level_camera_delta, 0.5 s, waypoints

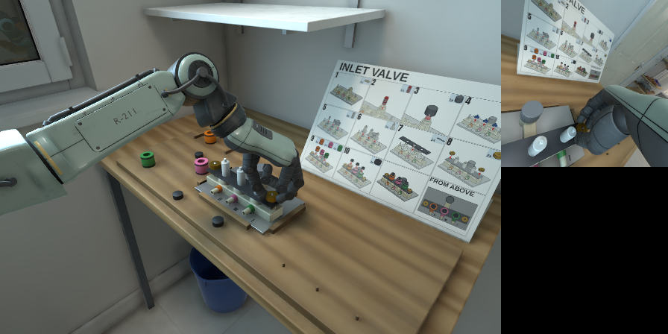R 34 359 499, 2 100 0, 100 -2 -5, 16, tips 20 39 149, 31 74 150, 8 74 150, -13 51 67. Base. Camera 448, -1 52 86, 100 2 0

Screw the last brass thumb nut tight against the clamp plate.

R501500500500488500503t500499499i500501500m500501500r500499500 B500500500
